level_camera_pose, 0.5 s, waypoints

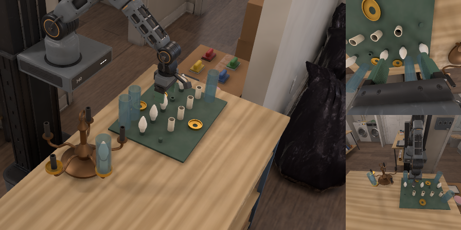R 64 1070 1399, 0 100 0, -48 -1 -88, 77. Base. Camera 1259, 6 64 76, 100 -9 0
R516767600500600500452499412077 B500500500

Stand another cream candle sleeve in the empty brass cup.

R535788617500600500469500405077
